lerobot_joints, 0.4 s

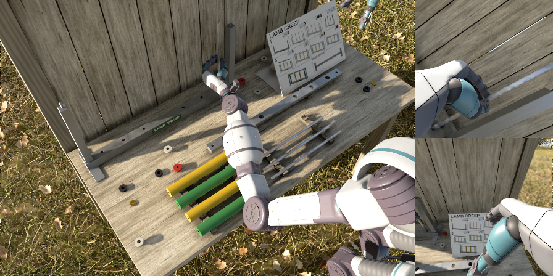R joints 130 86 -85 127 74 -66 79, 638 -362 432, 19 42 -89, 91 -42 0, 119, tips 21 -14 152, 30 130 154, 6 130 154. L joints 62 18 -35 83 -23 -18 146, 966 28 213, 60 -80 3, -80 -60 2, 6, tips 21 -45 153, 33 -72 154, 9 -72 154. Torso joints 421. Base. Camera -1 826 1326, 49 -36 -80, -63 -78 -4
{"right_j1.pos": 129.6, "right_j2.pos": 86.4, "right_j3.pos": -84.7, "right_j4.pos": 127.3, "right_j5.pos": 74.2, "right_j6.pos": -65.8, "right_j7.pos": 79.4, "right_grip.pos": 100, "right_thumb_x.pos": 21.4, "right_thumb_y.pos": -13.7, "right_thumb_z.pos": 151.9, "right_index_x.pos": 29.9, "right_index_y.pos": 129.7, "right_index_z.pos": 153.6, "right_middle_x.pos": 5.8, "right_middle_y.pos": 130.3, "right_middle_z.pos": 154.5, "left_j1.pos": 61.9, "left_j2.pos": 18.4, "left_j3.pos": -35.2, "left_j4.pos": 82.6, "left_j5.pos": -23.1, "left_j6.pos": -17.8, "left_j7.pos": 146.4, "left_grip.pos": 5, "left_thumb_x.pos": 20.7, "left_thumb_y.pos": -45.4, "left_thumb_z.pos": 152.6, "left_index_x.pos": 32.6, "left_index_y.pos": -71.5, "left_index_z.pos": 154.2, "left_middle_x.pos": 8.7, "left_middle_y.pos": -72.2, "left_middle_z.pos": 153.9, "t1.pos": 420.7, "forward.pos": 0.0, "left.pos": 0.0, "turn_left.pos": 0.0}

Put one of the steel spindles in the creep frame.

{"right_j1.pos": 129.6, "right_j2.pos": 86.4, "right_j3.pos": -84.6, "right_j4.pos": 127.4, "right_j5.pos": 74.3, "right_j6.pos": -65.8, "right_j7.pos": 79.3, "right_grip.pos": 100, "right_thumb_x.pos": 21.2, "right_thumb_y.pos": -13.5, "right_thumb_z.pos": 151.9, "right_index_x.pos": 30.0, "right_index_y.pos": 129.5, "right_index_z.pos": 153.6, "right_middle_x.pos": 5.7, "right_middle_y.pos": 130.2, "right_middle_z.pos": 154.5, "left_j1.pos": 61.3, "left_j2.pos": 17.9, "left_j3.pos": -34.9, "left_j4.pos": 81.8, "left_j5.pos": -25.3, "left_j6.pos": -16.9, "left_j7.pos": 148.0, "left_grip.pos": 0, "left_thumb_x.pos": 23.6, "left_thumb_y.pos": -62.8, "left_thumb_z.pos": 146.8, "left_index_x.pos": 31.4, "left_index_y.pos": -62.0, "left_index_z.pos": 150.9, "left_middle_x.pos": 8.3, "left_middle_y.pos": -64.6, "left_middle_z.pos": 150.5, "t1.pos": 420.6, "forward.pos": 0.0, "left.pos": 0.0, "turn_left.pos": 0.0}
